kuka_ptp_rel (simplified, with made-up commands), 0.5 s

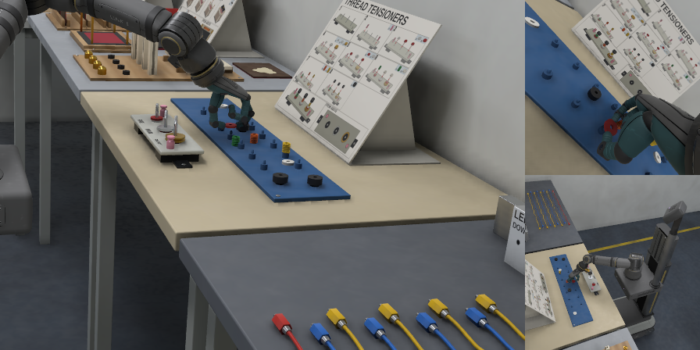R joints 119 -54 94 108 89 51 -58, 555 1 28, 4 1 -100, 100 1 4, 11, tips 14 23 91, 15 54 92, 6 38 54. Torso joints 439. Base. Camera 35 -1536 470, 34 89 -31, 94 -33 8

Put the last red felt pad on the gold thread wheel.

PTP_REL {A1 -11.18, A2 5.43, A3 -17.34, A4 14.06, A5 -5.50, A6 5.29, A7 -7.32}
GRIP(6.3)
